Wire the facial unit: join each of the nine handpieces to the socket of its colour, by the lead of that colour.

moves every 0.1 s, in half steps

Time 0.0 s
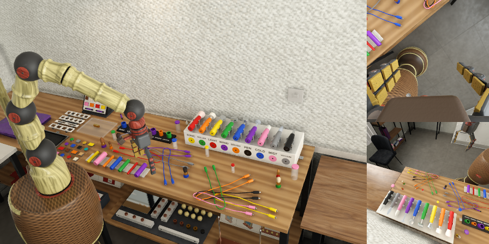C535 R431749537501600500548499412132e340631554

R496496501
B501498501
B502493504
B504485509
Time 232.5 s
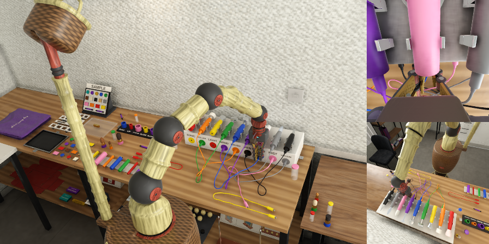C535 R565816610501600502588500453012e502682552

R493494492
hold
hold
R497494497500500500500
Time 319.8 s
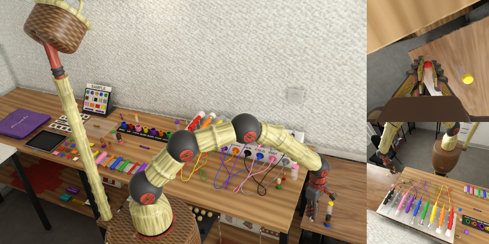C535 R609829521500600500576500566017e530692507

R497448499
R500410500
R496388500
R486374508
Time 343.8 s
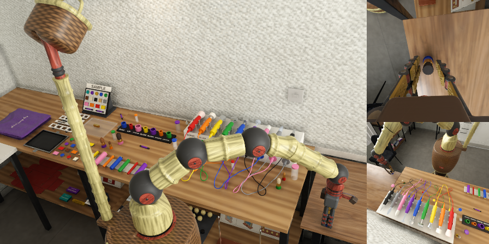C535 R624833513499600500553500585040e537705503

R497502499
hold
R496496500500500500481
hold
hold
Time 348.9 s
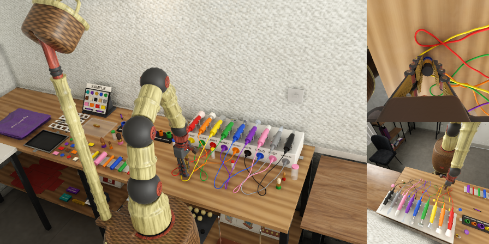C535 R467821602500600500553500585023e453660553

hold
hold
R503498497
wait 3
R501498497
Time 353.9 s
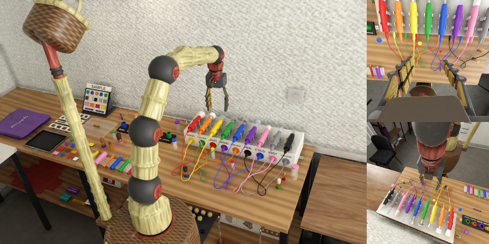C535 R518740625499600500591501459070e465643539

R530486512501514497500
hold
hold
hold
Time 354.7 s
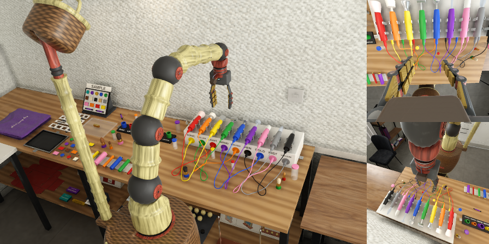C535 R522739627500600500588500453070e467645541

hold
hold
hold
hold
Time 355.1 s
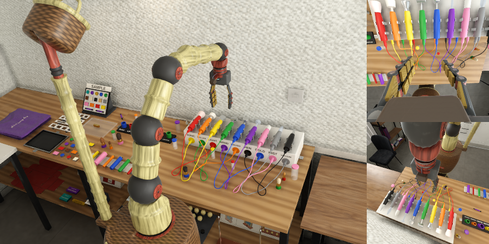C535 R522739627500600500589500453070e467645541

hold
hold
hold
hold
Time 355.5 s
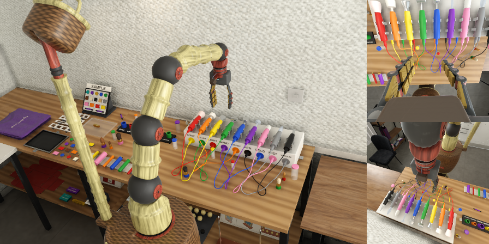C535 R522739627500600500589500453070e467645541

done
